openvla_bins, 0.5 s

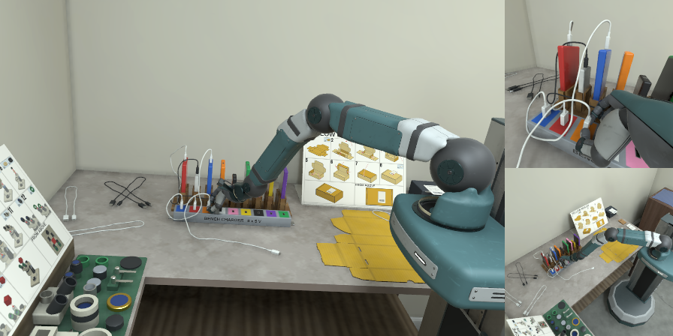R -152 140 1440, -67 70 26, -9 -42 90, 4, tips 19 33 107, 19 59 109, 7 45 61. Base. Camera 707, 10 -93 -37

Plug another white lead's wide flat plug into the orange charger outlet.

129 123 126 129 128 128 13 125 102 145 122 155 145 127 127 136 128 128 128
